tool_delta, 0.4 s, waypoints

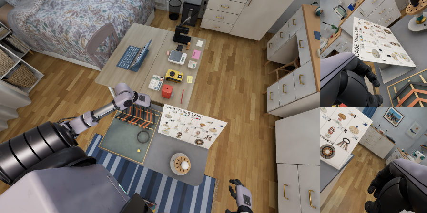R 428 850 -155, 6 97 23, 39 -23 89, 15, tips 15 32 124, 22 62 125, 5 61 125, -11 40 66, -27 37 60. L -103 754 315, -5 99 12, -99 -6 11, 6, tips 15 -32 124, 22 -61 125, 5 -44 74, -11 -40 66, -27 -37 60. Base. Head 44 67. Camera 1008, 0 92 39, 100 0 0

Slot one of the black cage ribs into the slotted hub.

R500500499500500500501t500500500i500500500m500500500r500500500l500500500 L500500500500500500501t501500501i500500500m500500500r500500500l500500500 B504505518
